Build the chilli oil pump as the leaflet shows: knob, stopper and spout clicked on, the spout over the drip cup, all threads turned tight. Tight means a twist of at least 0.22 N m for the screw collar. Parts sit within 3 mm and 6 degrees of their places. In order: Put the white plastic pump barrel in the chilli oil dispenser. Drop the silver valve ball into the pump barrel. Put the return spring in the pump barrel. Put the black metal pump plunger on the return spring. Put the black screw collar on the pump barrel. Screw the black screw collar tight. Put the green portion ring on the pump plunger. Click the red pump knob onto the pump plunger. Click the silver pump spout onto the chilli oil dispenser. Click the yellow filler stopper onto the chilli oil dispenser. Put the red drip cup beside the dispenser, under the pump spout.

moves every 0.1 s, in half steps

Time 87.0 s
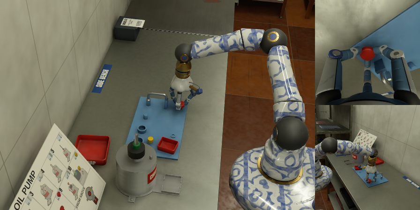C541 R532782575499600499405499470029t500477644i520511645m481511645e611698566

R499482498
R497460493
R490436474500494500500
R481422451500490500500
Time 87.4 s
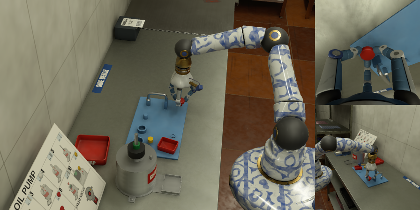C541 R531776574499600499405499469029t500477644i520511645m481511645e611694564

R475420437499486498500
R470426428499484498500e478474477
R468430422500484500500
R469434420500484500500
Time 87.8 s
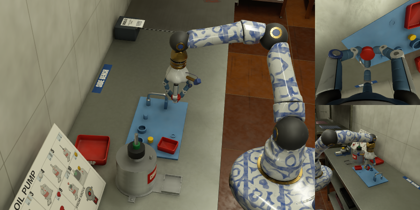C541 R525758558499600500409499458029t500477644i520511645m481511645e607687558

R466436419499484498500
R463440418499484498500
R464442415498484501500
R465444412498484501500
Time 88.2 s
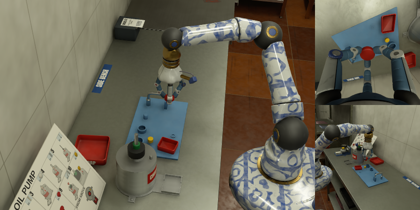C541 R518745540500600500415500448029t500477644i520511645m481511645e599682551

R463446413500482500500
R461448412500482500500
R461450412498484501500
R460452411498484501500
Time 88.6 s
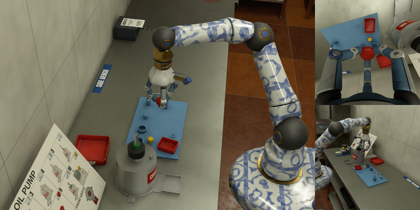C541 R510734521500600499422500437029t500477644i520511645m481511645e589680543

R460456411500484500500
R459458409500484500500
R458460407500484500500
R458466407500484500500
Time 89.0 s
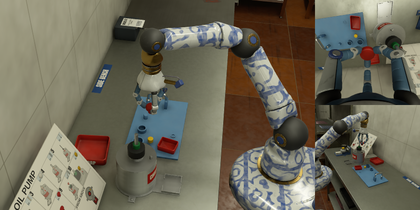C541 R502724502501600499430500429029t500477644i520511645m481511645e575680532

R456472408500484500500
R458482411498486501500
R465498426499490503500
R476512445
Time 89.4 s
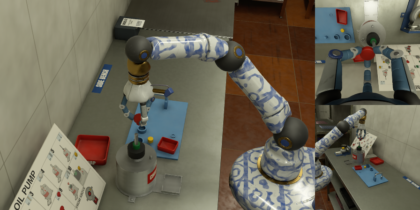C541 R493721483501600499438500422029t500477644i520511645m481511645e563683519

R486518471501498502500
R495518489
R500512500
hold
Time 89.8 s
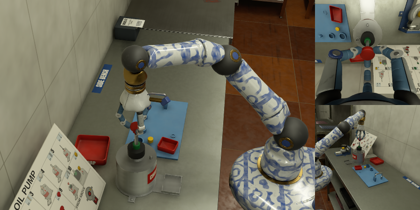C541 R492724479500600500438500421029t500477644i520511645m481511645e561685517

hold
hold
R500502500
R500506500
R500508500
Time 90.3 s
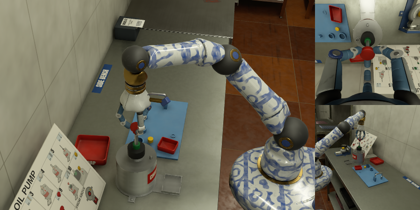C541 R492725479500600500438500421029t500477644i520511645m481511645e561685518

R500508500
R500510500
R500510500
R500510500
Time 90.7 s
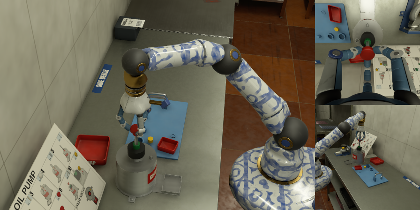C541 R492727479500600500438500421029t500477644i520511645m481511645e561685518

R501508502
R501508502
R500508500
R500508500
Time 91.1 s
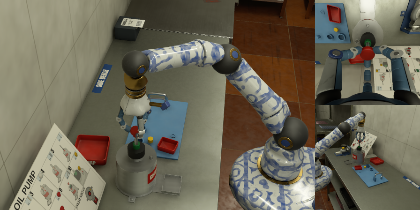C541 R492729480500600499438500421029t500477644i520511645m481511645e561685519

hold
hold
hold
R500508500
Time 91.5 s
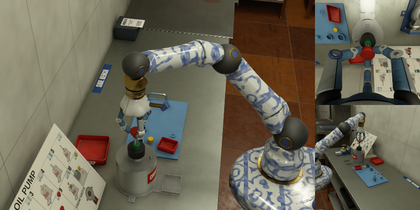C541 R492730480500600499438499421029t500477644i520511645m481511645e561686520

R500518500
R500524500
R498532501499500498500
R498534501
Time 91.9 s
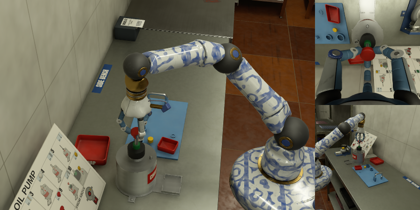C541 R492731479499600499438499421029t500478643i520512644m481511644e561686520

R496538502
hold
R496534500
R496526500
R496514500
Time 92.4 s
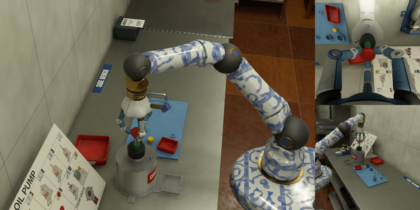C541 R492731479499600499438499421029t500478643i520512643m481512643e561686520

R496506502
R498500501
hold
hold
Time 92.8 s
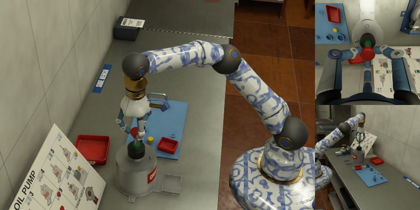C541 R492730479500600499438499421029t500477643i520512644m481511643e561686520

hold
Rt500512494i482490491m517490491
Rt500501500i499500500m501500500
Rt500499500i501500500m499500500
hold
R500502500i499499500m501499500
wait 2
R498482501t500502499i498499499m502499499
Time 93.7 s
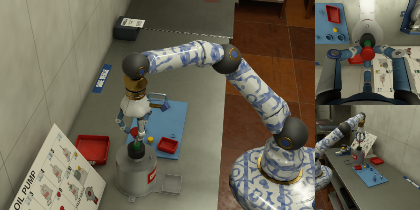C541 R492730479500600499438499421034t500475644i522513645m479512644e561686520

R498464505
R502458523501496502500i497498499m503499499
R507462548503492501500t500499501i497498500m503498500
R513478578503490501500t500510497i482490492m516490493
